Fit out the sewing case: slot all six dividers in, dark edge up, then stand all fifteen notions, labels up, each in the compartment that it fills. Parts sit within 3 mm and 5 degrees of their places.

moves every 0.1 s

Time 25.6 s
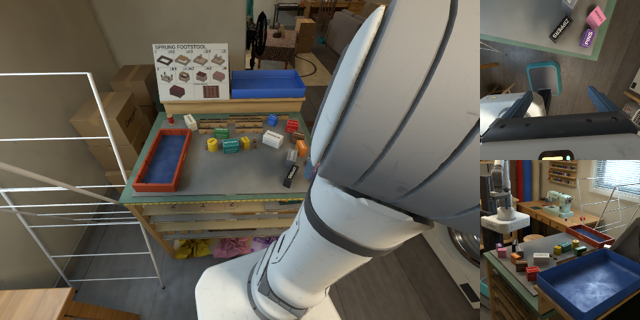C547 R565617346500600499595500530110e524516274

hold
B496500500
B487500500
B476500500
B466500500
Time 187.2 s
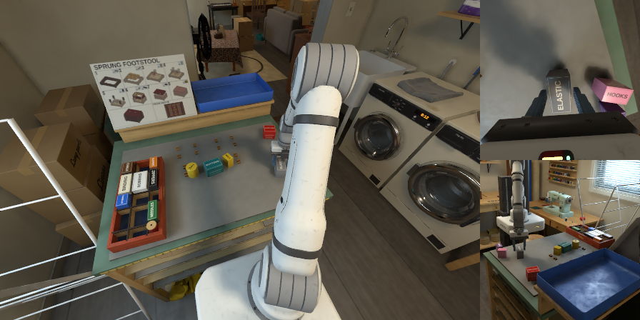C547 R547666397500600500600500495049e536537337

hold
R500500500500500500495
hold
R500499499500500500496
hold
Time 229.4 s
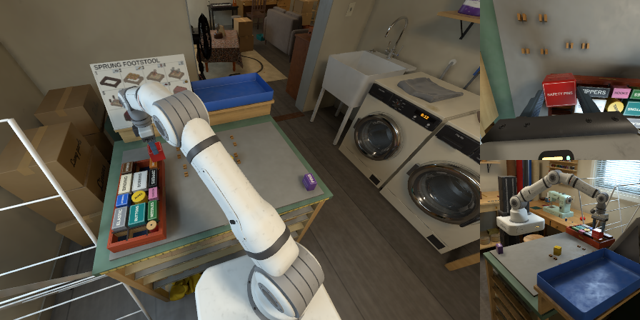C547 R405644401500600500540499408065e469560337

R456501480500511501500
R461502481500509500500
R473503487500506500500
R484504492500504500500
R493502497
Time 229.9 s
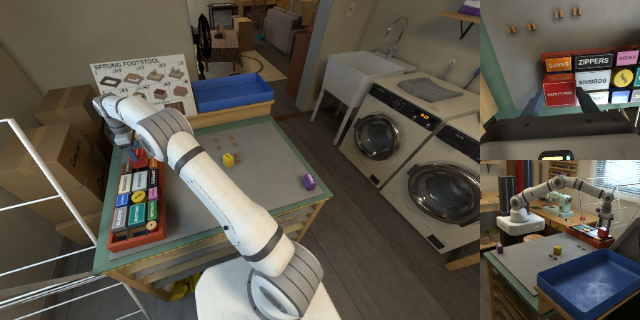C547 R390645394501600500528500404065e459568334

hold
hold
R500500500
hold
hold
R500508499
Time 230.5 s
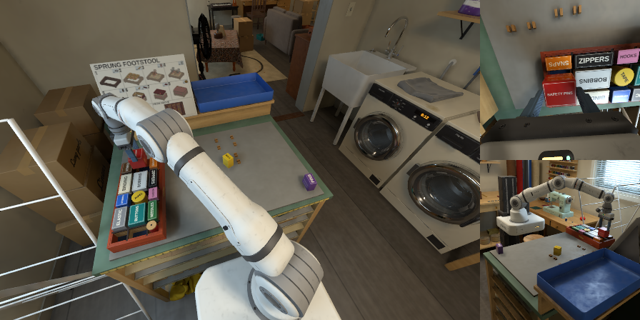C547 R390645394501600500528500404065e459569334

R500518498500500501500
R500527498
R501528499
R501523500
R500515500
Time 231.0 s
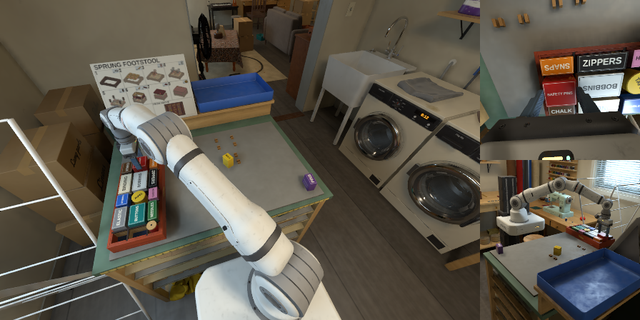C547 R390658393500600500528500404065e458572335

R500508500
R500503500500500500510
R500500500500500500508
hold
hold
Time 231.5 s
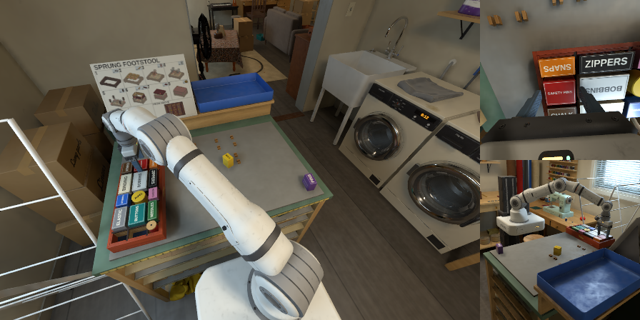C547 R390660393500600500528500404073e457573336

hold
hold
R508494501500499500500
R518488502500498500500
R531487505500497500500
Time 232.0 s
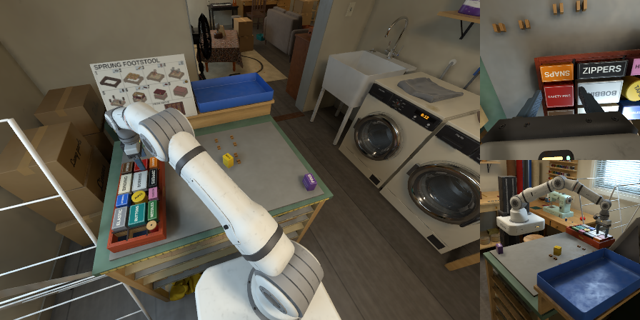C547 R395657394500600500530500405073e459569335

R542491507500495500484
R549495508500494500500
R552497508500493500500
R554498508500493499500
R555499508500493499500
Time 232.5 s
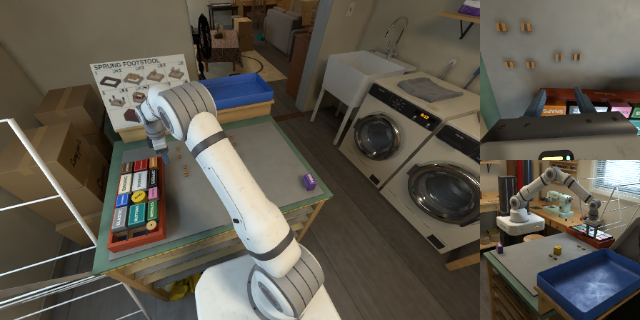C547 R421655398500600500541500409057e474554336

R556499508500493499500
R557499508500493500500
R557499509500493500500
R557500509500493499500
R556500509500493499500
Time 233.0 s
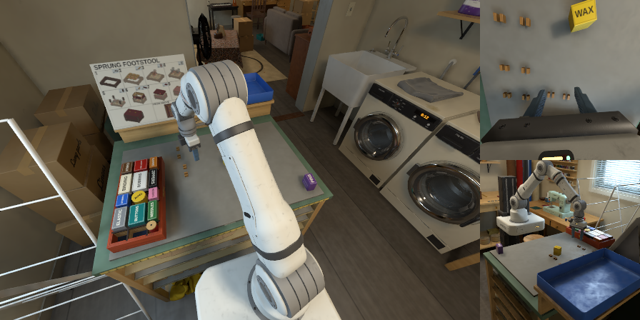C547 R448655402500600500551500414057e489544336

R555500508500493499500
R553500508500494500500
R551501508500494500500
R549503508500494499500
R544504507500495499500
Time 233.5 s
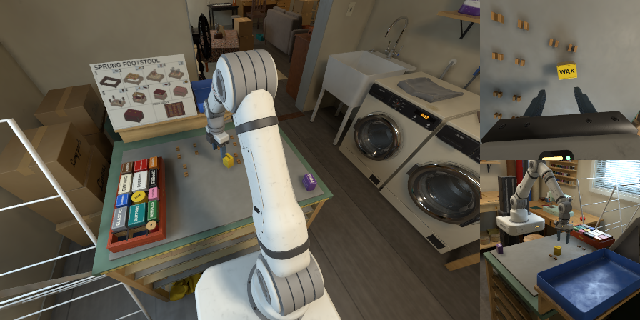C547 R479656407500600500562500422057e503540338

R531505504500496499500
R517505502
R507504501
hold
R501500500
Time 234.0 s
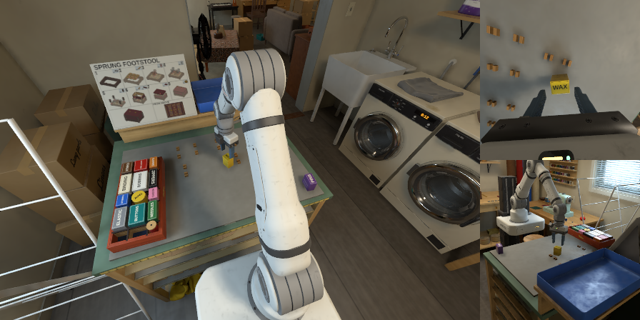C547 R486658408500600500564500423057e507540339

hold
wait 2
R500506500
R501512500
R502517500500499500500
R501517501
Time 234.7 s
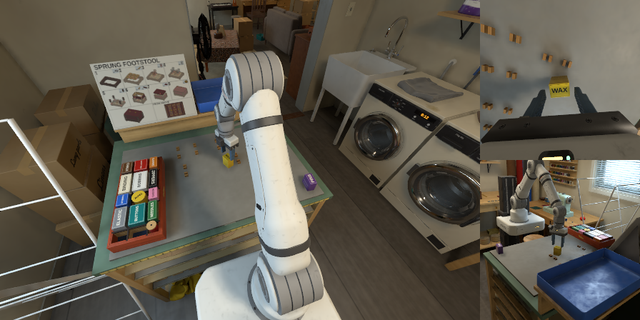C547 R486662408500600500565499424057e506542341

R501514500
R500509500
hold
hold
R500500500500500500495
hold
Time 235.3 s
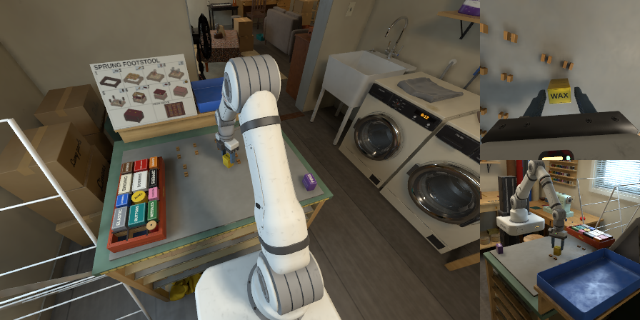C547 R486666408500600500565500424057e506544343

hold
hold
R500500500500500500495
hold
R500500500500500500495
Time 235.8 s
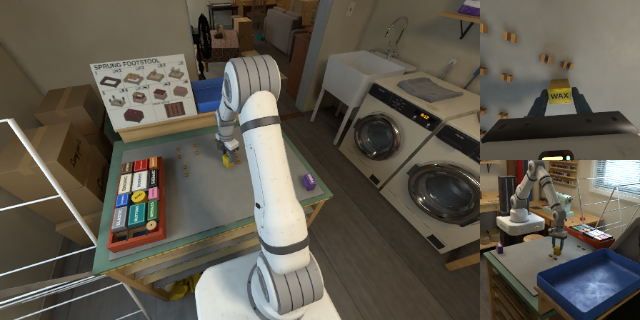C547 R486667408500600500565500424047e506544343

hold
R500499499500500500496
hold
hold
R500500500
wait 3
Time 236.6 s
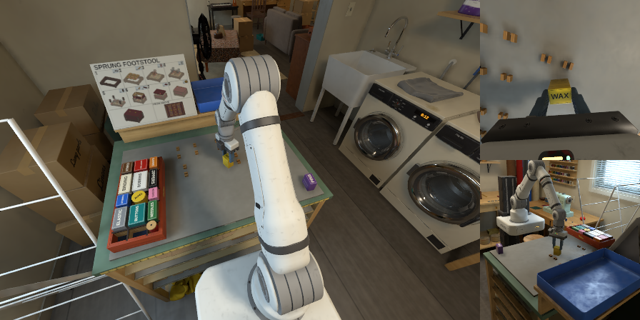C547 R486667408500600500565500424042e506544343

R500489500
R499478499
R495468494500498501500
R489465487500496500500
R481468480500493500500
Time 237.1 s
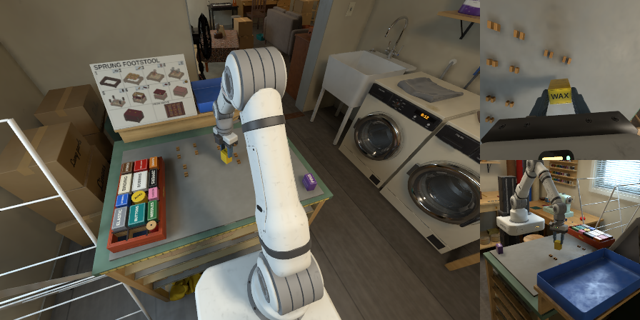C547 R484655405500600500567500426042e506538336

R474474473500491500500
R469482468500489500500
R467487465500488500500
R465492462500487500500
R463495461499486500500
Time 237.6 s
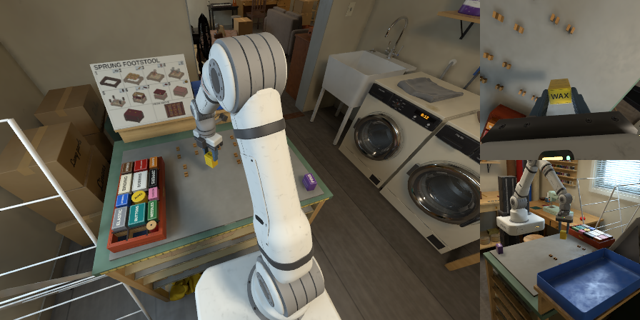C547 R468646389500600501581500441042e502530322

R462498460499486500500
R461499460499486500500
R461500459500485500500
R461500459500485501500
R461500459500486501500
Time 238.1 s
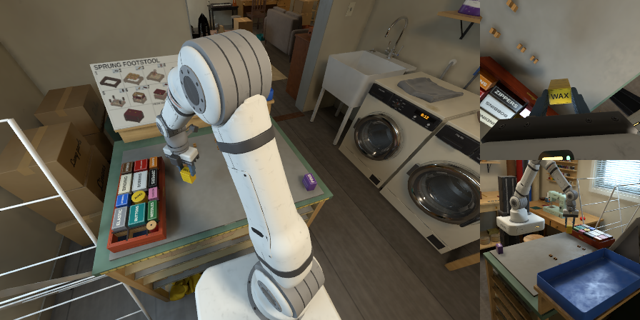C547 R447645367501600501593500464042e494528312

R462499459499486500500
R462500459499486500500
R461500459499486500500
R461500459500485501500
R461499459500485501500
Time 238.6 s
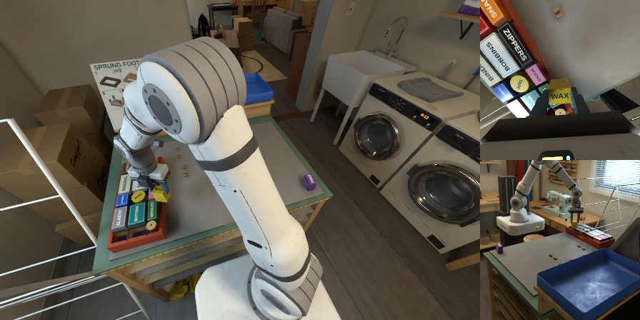C547 R427645345501600500600499490042e486528304

R462499460500486500500
R462500461499487500500
R463501462499487500500
R465501463500487500500
R468502465500487501500
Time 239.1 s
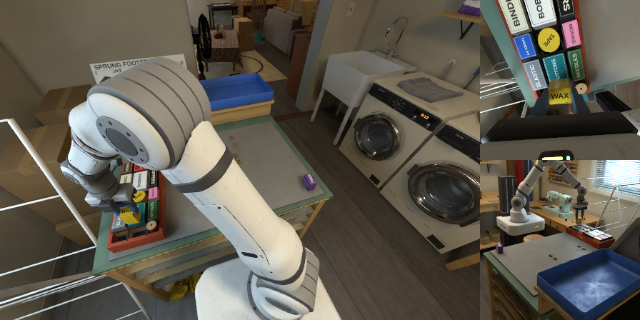C547 R407646325501600501599499515042e476532297

R471503469500489501500
R480504479499493500500
R488504488499496500500
R494503495
R498502498500499501500
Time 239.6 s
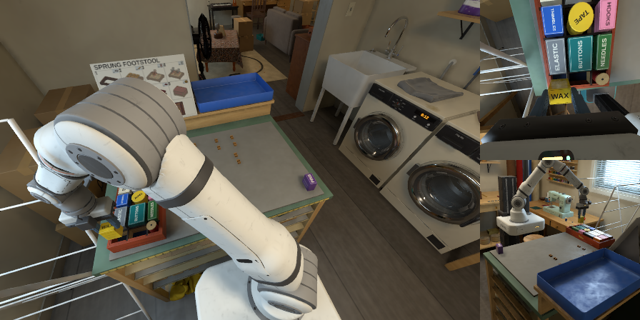C547 R397648315501600500596499527042e470535293

hold
hold
R501499500
hold
R500501500
R500510501
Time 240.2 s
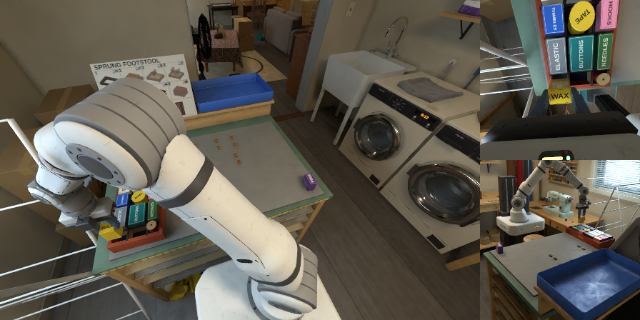C547 R397648315500600500596500528042e469535293

R500519502500500499500
R500527502
R500530501
R500525500
R500517500
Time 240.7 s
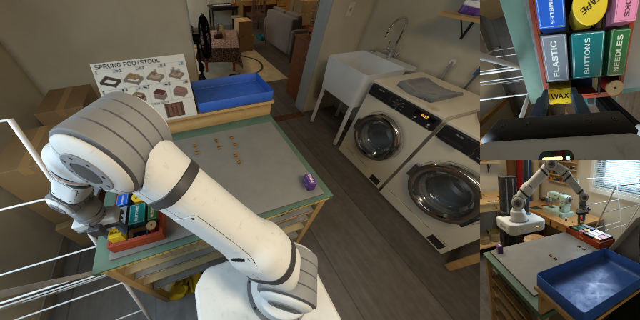C547 R397661315501600500596499528042e463540295

R500509500
R500504500500500500510
R500500500500500500509
hold
hold
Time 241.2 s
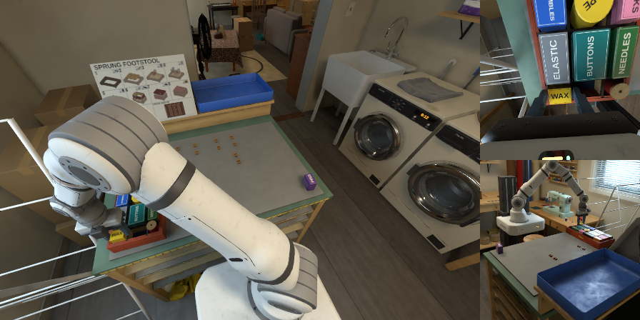C547 R397663315501600500596499528051e462541296

hold
hold
R500490500
R501479500
R506470502
R514469504500500500496
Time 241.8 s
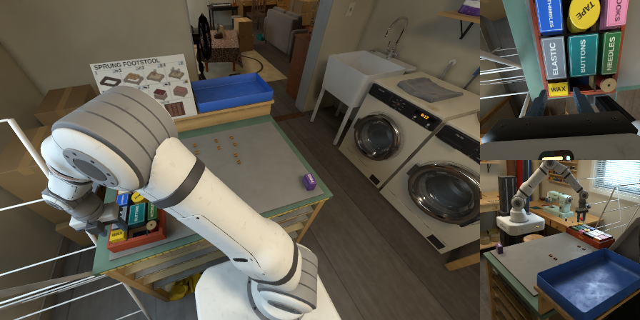C547 R399654316501600500596499528051e466538295

R528477509
R542488514
R550496518500501500500
R552499518
R553500518
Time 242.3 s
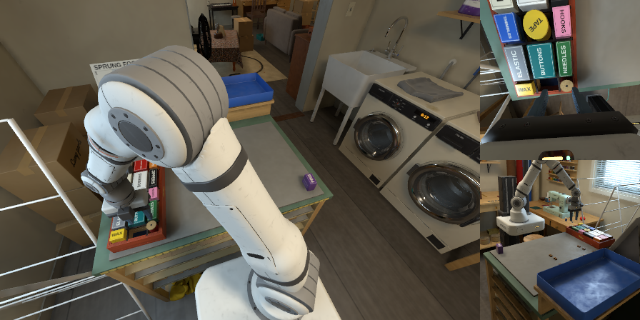C547 R422649324500600500596500527047e482528295

R553500518
R553500518500501500500
R553500518
R553499519501501499500
R554499519501501499500
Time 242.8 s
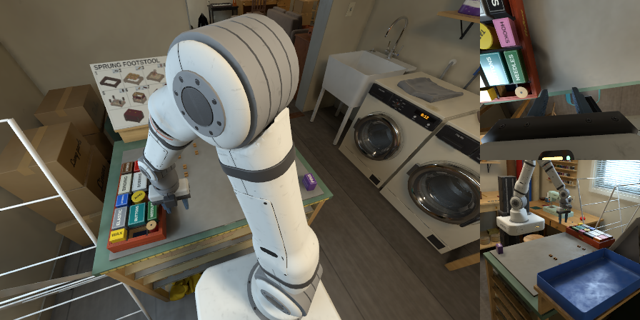C547 R450649333500600500597500526047e498522296

R553500518
R553500518500501499500
R553500519
R553500519
R554500519501501499500
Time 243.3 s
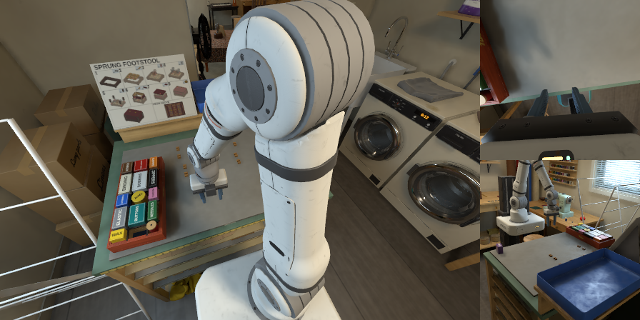C547 R478649343500600500597500524047e511519295

R554500519
R553499519
R553499519500501499500
R554500519
R554500520
